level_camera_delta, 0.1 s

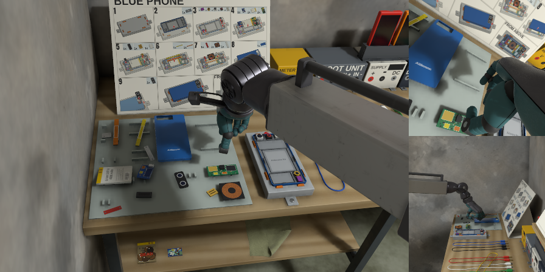R 70 535 604, -4 98 -17, 4 18 98, 25, tips 16 18 106, 16 79 105, 7 36 86, -8 32 78, -18 33 70. Base. Camera 588, 4 65 76, 100 -6 0

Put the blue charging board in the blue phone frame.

R451500483500507501501t500500500i500500500m500500500r500500499l500500500 B500500500
